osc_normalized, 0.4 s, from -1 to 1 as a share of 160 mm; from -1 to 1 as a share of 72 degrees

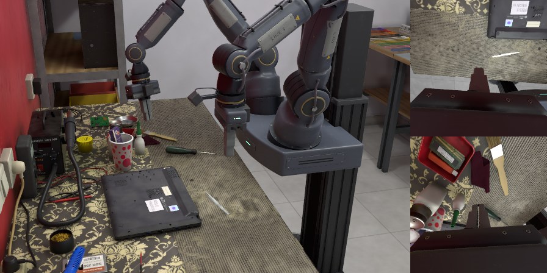R 466 -188 111, -12 23 -97, -89 -45 0, 3. L 340 383 233, 0 1 -100, 0 -100 -1, 0. Base. Camera 653 1405 747, -22 -89 -41, -97 24 1

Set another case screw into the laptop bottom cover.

[-0.051, 0.345, 0.083, 0.002, 0.005, 0.431, 1.00, 0.000, 0.000, 0.000, 0.000, 0.000, 0.000, 1.00, 0.000, 0.000, 0.000]
